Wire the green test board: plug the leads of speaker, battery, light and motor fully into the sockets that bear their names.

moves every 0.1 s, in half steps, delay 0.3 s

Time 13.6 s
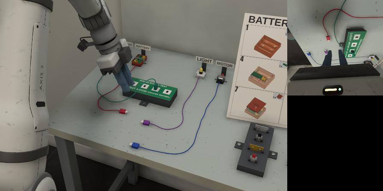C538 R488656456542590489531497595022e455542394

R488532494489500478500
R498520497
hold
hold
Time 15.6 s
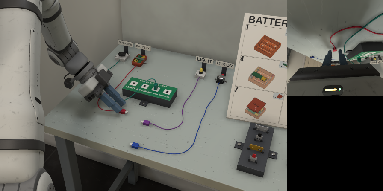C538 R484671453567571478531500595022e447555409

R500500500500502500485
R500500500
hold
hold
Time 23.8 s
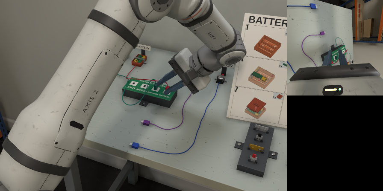C538 R513652452434570526433429523022e500552385

R483510475554442479500
R484512474552442480500
R484514474552440480500
R484518477553440482500
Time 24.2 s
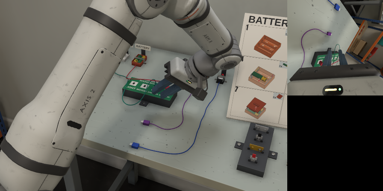C538 R509654446433570524426441467022e499550383

R485522479553440482500
R486526480552442483500
R487530482547448484500
R494530487535462487500
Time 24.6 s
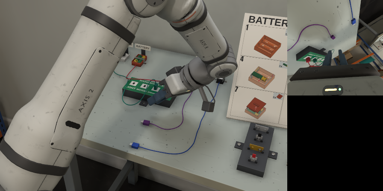C538 R506658442433570522444471422022e499549383

R497526492523474491500
R499516498
hold
R500500500500500500500
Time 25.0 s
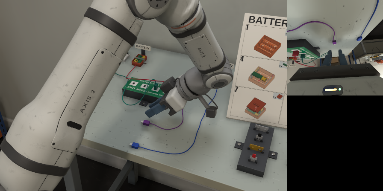C538 R504663439432571521467497406022e500550383

hold
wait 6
R497508500
R494518502
R492528503500502500500
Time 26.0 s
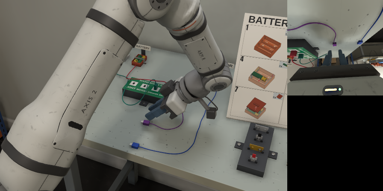C538 R504664439433571521470500405022e501551384

R492532503
R494530502
R496522501
R500512500
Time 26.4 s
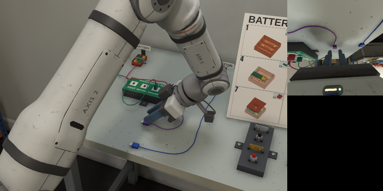C538 R503669439433571522469500405022e502554386

R500504500502502499500
hold
R500498500500500500485
hold
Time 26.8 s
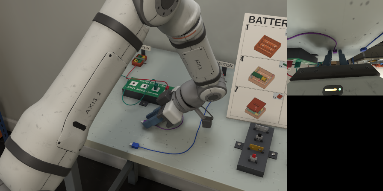C538 R503673439433571522469500405022e503555387

hold
hold
hold
hold
